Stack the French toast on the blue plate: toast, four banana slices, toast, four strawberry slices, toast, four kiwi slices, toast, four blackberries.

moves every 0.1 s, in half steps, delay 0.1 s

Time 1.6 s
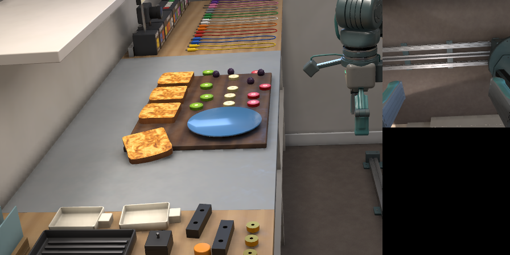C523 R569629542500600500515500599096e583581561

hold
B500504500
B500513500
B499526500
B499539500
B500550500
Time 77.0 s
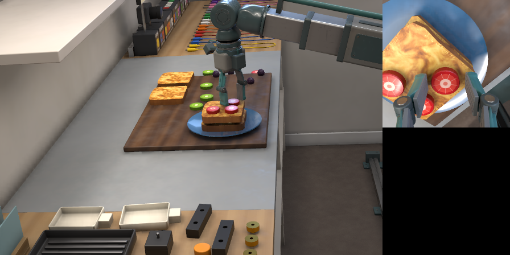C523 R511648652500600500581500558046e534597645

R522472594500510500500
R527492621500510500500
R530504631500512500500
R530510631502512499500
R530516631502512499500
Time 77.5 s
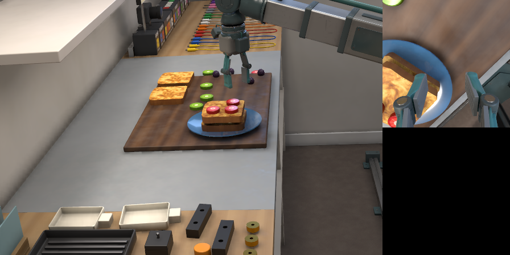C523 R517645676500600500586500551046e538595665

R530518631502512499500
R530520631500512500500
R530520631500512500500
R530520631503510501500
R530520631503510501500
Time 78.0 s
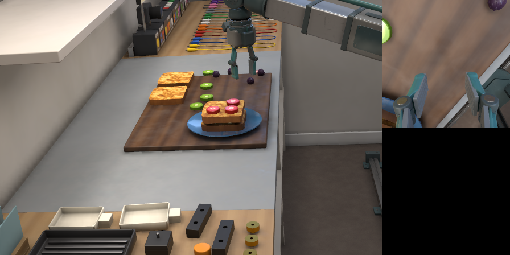C523 R524650707500600500590500543046e543598690

R530520628502512499500
R530520628502512499500
R529520629502512499500
R530520631500512500500
R529520629500512500500
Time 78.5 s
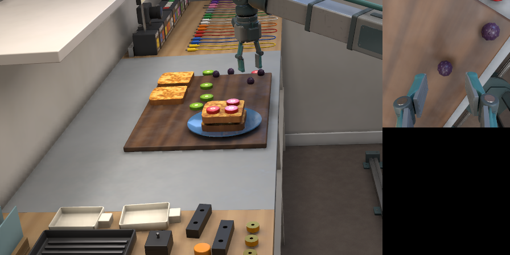C523 R529654732500600500593500535046e547602715

R529518620500510500500
R525516608502510499500
R521514590502508499500
R517512574502506499500
R512508546
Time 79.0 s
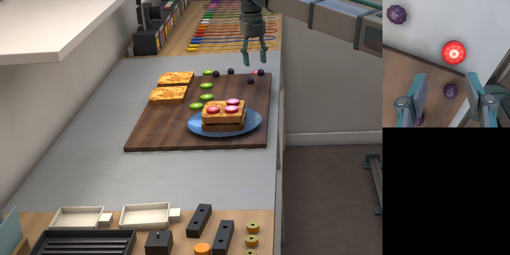C523 R535658755500600500596500529046e550604736

R504504522
hold
hold
hold
R500522500
R500544500
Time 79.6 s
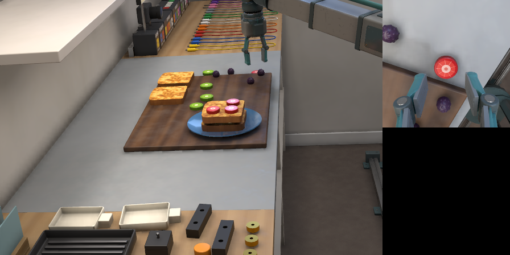C523 R535659758500600500596500528046e551605738

R500556500
R500552500
R500532500
hold
R500504500
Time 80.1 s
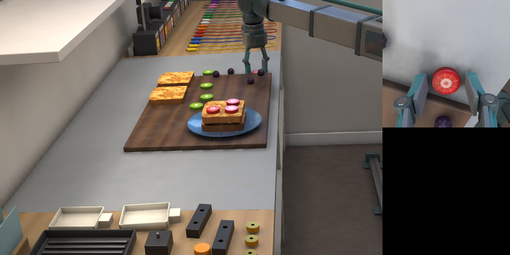C523 R535668758500600500596500528046e551613738

hold
hold
R500500500500502500487
hold
hold
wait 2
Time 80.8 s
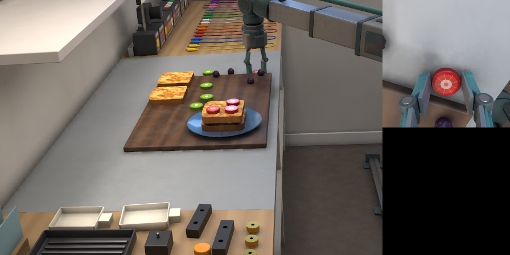C523 R535668758500600500596500528034e551613738

hold
R500486500500498500500
R499458498500496500500
R495434480500492500500
R483424448500490500500
R470434412500488500500
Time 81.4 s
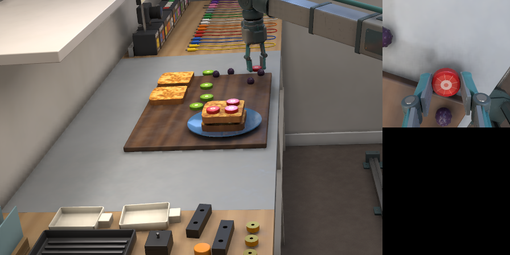C523 R535661756500600500595500530034e550605735

R460454388500488500500
R457472374500488500500
R455480370498488501500
R454482369498488501500
R455482370498488501500
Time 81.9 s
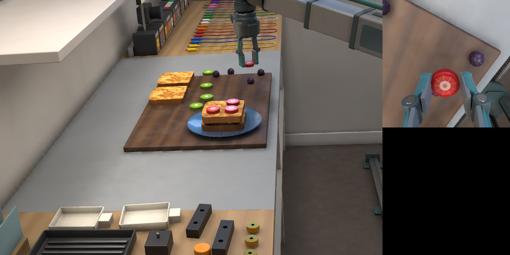C523 R525651729500600500592500540034e543599712

R455484370500488500500
R455482370500488500500
R454482369500488500500
R454482369498488501500
R455484370498488501500
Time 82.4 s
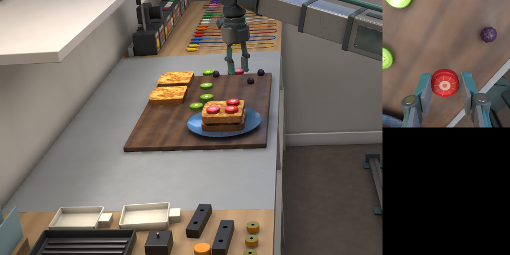C523 R515648700500600501588500548034e536596686

R455484370498488501500
R455484370498488501500
R454486369498490501500
R455490370498490501500
R457496374500490500500
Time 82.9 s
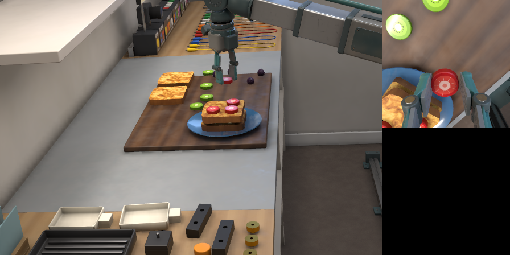C523 R506645675500600500584500554034e528594662

R461504387500490500500
R468516404500490500500
R477528431
R487538460498496501500
R494534483
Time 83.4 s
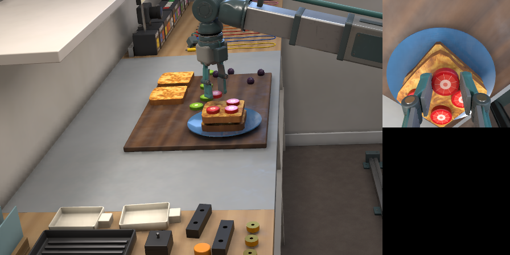C523 R499648653500600501580500560034e522597646

R498522496
hold
hold
hold
R500500500500500500512
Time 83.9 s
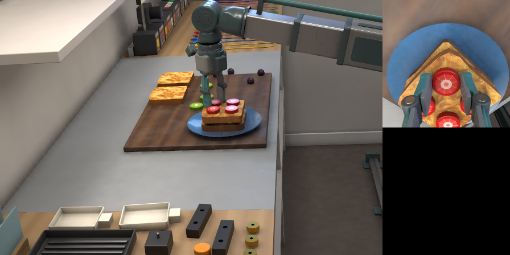C523 R499651652499600500580500560034e523599646

hold
hold
hold
R497490504500494500500
R496470509500486500500
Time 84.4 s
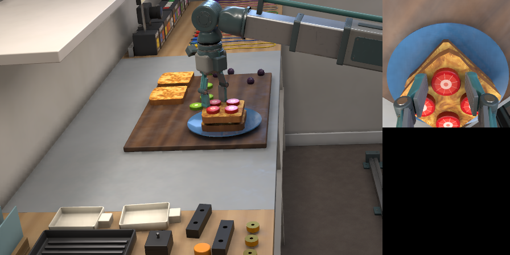C523 R499651652499600500579500561046e522599646

R485460528500476500500
R469464558499470498500
R454480586499466498500
R445496604500464500500
R445508608500462500500
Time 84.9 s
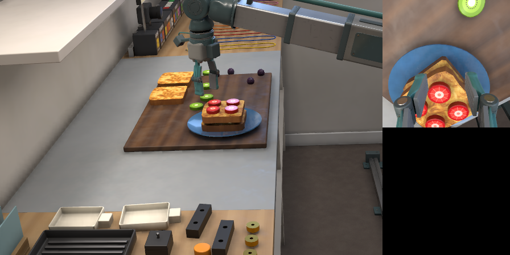C523 R492645665500600500565500576046e515594657

R444516611500462500500
R443522609500462500500
R443526609500462500500
R445526608503462501500
R446526606503464501500
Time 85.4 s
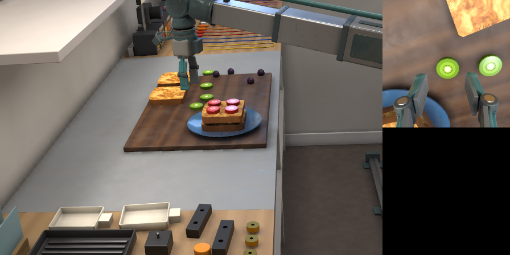C523 R479649689500600499540501592046e502597679

R447526600503466501500
R452522591500468500500
R458520581500472500500
R464516567500476500500
R475512548500484500500
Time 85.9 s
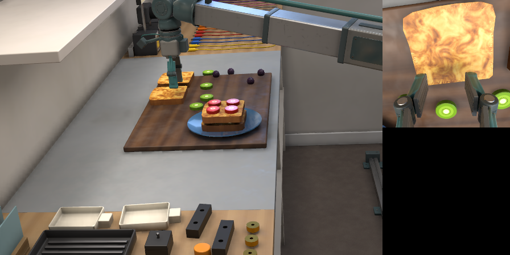C523 R469654708500600500518500598046e491601697

R487506527
R496502509501496502500
hold
R500500500
hold
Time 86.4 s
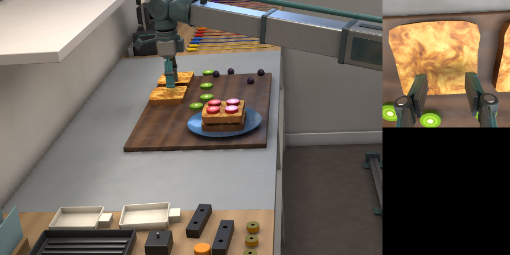C523 R468655712500600500514500599046e489602700

R494506501
R482520500
R478530500
R482534500
R489528492
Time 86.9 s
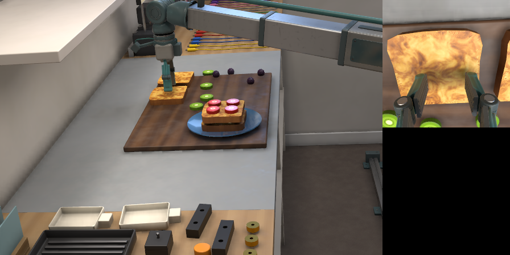C523 R465659712500600500514500599046e487605700

R495518476
R493508450
R489504425
R486504402
R485504385
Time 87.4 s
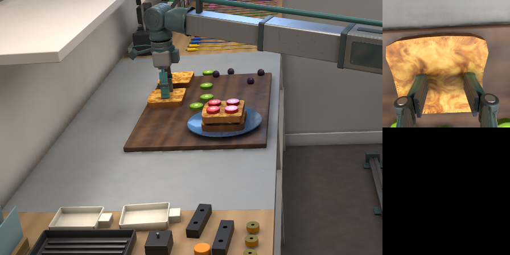C523 R463661701500600500514500599046e485607690

R482504375499500498500
R482502370
R482502370
R484502369
R484504369
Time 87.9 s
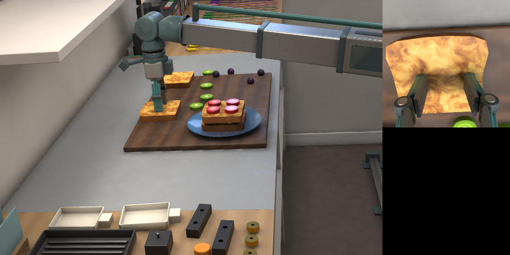C523 R459661674500600501514499599046e482607666

R482504370
R483504372
R484502378
R485502389
R487504402
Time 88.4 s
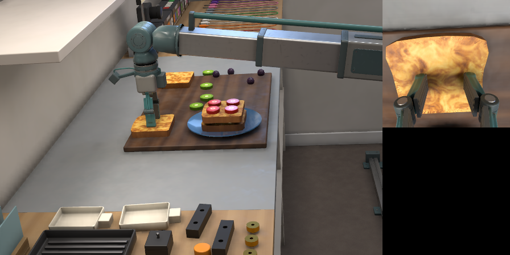C523 R455661648500600501514499599046e479607643

R488504414
R490504427
R492502439
R493502450
R495496462504500500500
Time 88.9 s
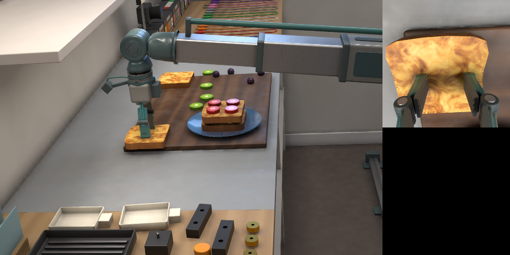C523 R453661633500600501514499599046e478607630

R497482472513500498500
R497474477523500497500
R497474477534500496500
R497482472542500495500
R496486470546500493500
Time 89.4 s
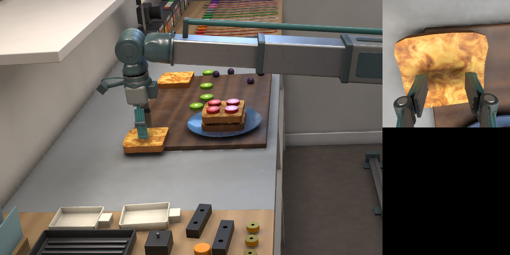C523 R452656627503598522513478597046e476604616

R496486469547500492500
R495486467547500495500
R494490465547500495500
R496494466547500495500
R495498467546500493500
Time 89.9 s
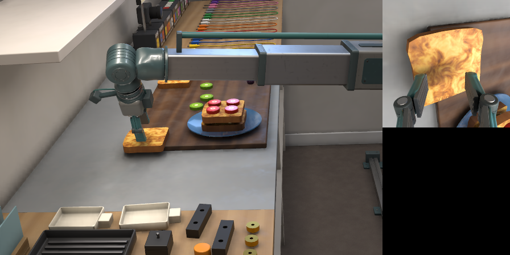C523 R451654620507586551512448585046e472608593

R496498464546500493500
R496500464546500493500
R496504464548500494500
R495508471548500494500
R496518478547500495500
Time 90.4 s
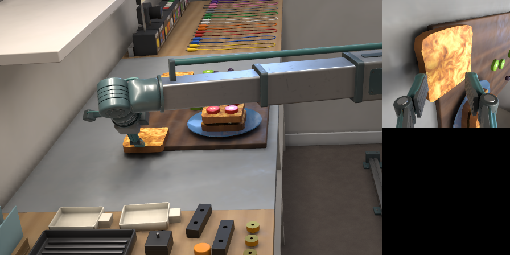C523 R451655613511562577508422562046e469620574

R496524484546500493500
R498530487546500493500
R498532487546500493500
R498532487547500495500
R499526489538500495500
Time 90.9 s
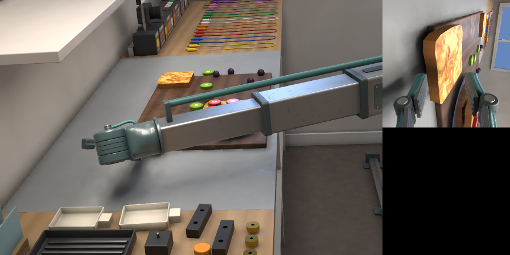C523 R450661610513532594504405532046e467641562

R500516496
hold
hold
hold
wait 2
R501500515
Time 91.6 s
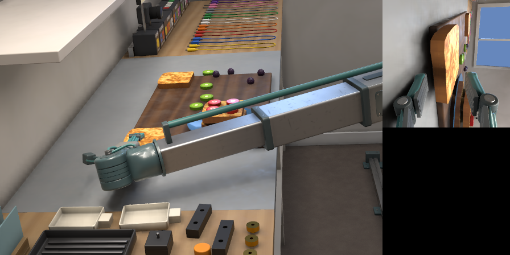C523 R450663609513523596503403522046e466647561

R502502530
R504502543
R505502545
R505500540
R505500533
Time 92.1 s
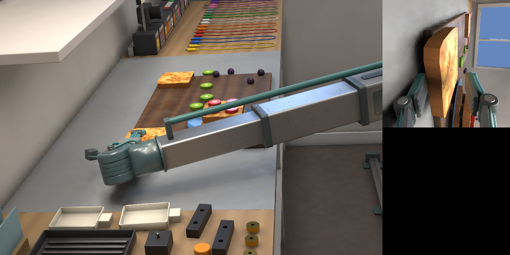C523 R451663617514523596503403523046e467647568

R504500521
hold
hold
hold
R500500500500500500468
hold
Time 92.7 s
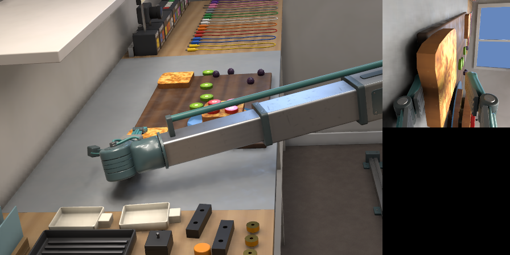C523 R451663620513523596503403523046e468647570

hold
hold
hold
hold
R500494500
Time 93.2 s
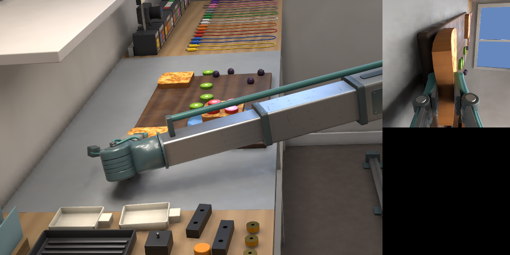C523 R451663620513523596503403523015e468647570

R500470500503500501500
R500440500
R500408500504500500500
R500384500506500499500
R503372501506500499500
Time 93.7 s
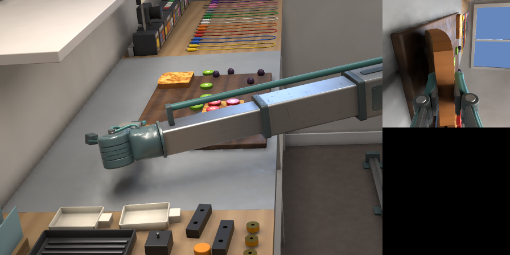C523 R451649620513521597503402521015e468636570

R511372504506500499500
R540394513
R572420527504500500500
R598452540
R613478546
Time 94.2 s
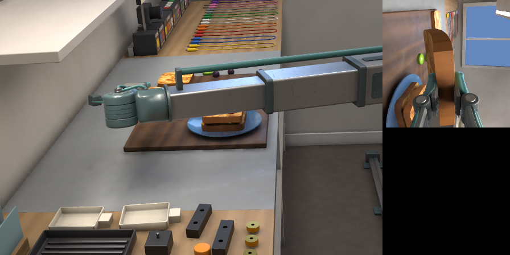C523 R461628623513518597503402518015e478619573

R618494548
R623500548
R623500548
R620500547
R613504546
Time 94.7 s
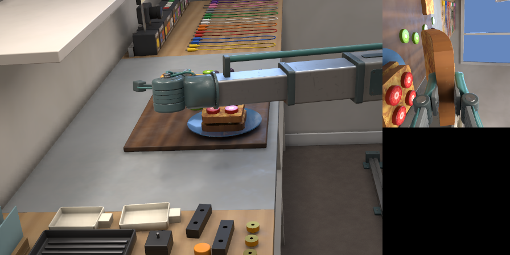C523 R487627634513518598503402517015e504619583

R604510542
R579524532
R552538519
R523546502
R508544489
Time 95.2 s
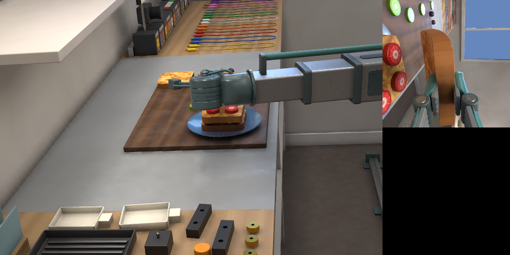C523 R503633640513517598503402517015e520624588

R500542482
R496540479
R497538481
R497534486
R500522491
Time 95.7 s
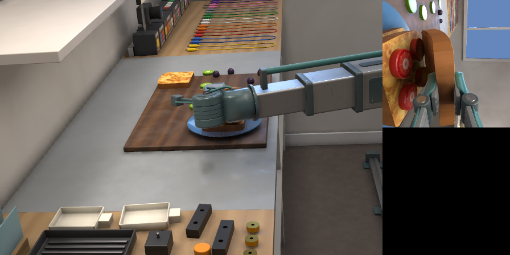C523 R503642636513517598503401517015e520631585

hold
hold
hold
R500500500500500500535
hold
hold
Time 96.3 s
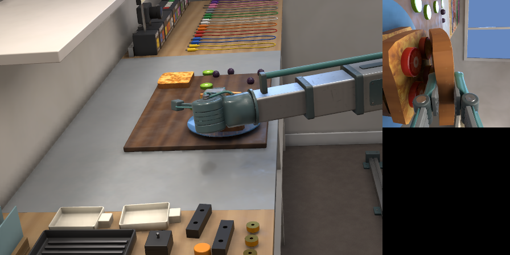C523 R503643636513517598503402517017e520632585

hold
hold
hold
R501500502497500499500
R500500504487500502500
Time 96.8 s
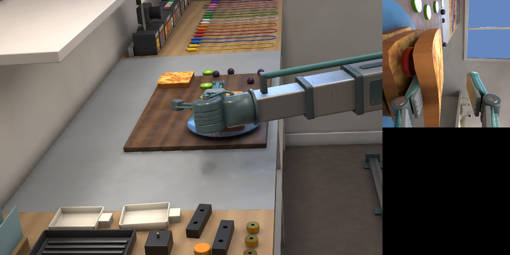C523 R503643636513517598503402517050e520632585

R500500509475500504500
R502500513464500504500
R502500513460500504500
R501502511460500504500
R501502506460500504500
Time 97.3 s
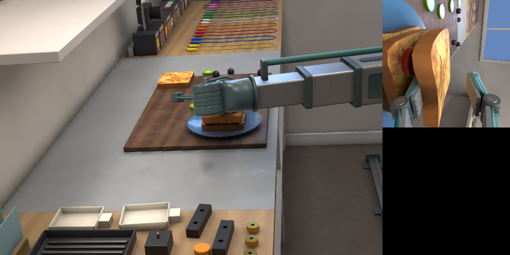C523 R503643638513538592505407538050e520621590

R500502504461500506500
R500502500461500506500
R498504492462500505500
R498504483469500504500
R496506469475500504500
